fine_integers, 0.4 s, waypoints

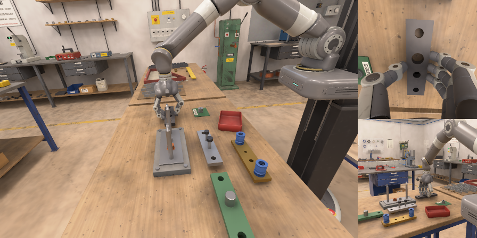R 725 57 887, 0 0 -100, 99 15 0, 44, tips 0 -35 176, 30 32 178, 0 32 178, -30 33 178. Camera 591 803 1261, 10 -87 -48, -99 -8 -7
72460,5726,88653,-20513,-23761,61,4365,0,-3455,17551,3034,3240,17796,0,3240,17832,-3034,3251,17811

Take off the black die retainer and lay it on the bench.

72417,5699,87337,-20571,-23806,-34,2249,0,-2654,17351,3034,2840,17695,0,2841,17732,-3034,2851,17711
